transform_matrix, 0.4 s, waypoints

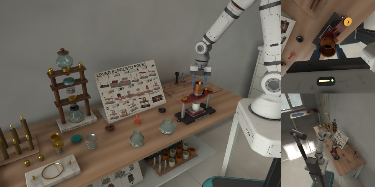R 361 -198 192, 0 1 -100, -100 9 0, 48. Base. Camera 536 899 717, 13 -87 -47, -99 -13 -2
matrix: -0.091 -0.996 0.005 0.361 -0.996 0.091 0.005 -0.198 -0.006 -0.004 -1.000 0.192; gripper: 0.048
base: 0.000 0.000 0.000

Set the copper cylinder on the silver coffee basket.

matrix: -0.091 -0.996 0.006 0.361 -0.996 0.091 0.005 -0.198 -0.005 -0.006 -1.000 0.179; gripper: 0.040
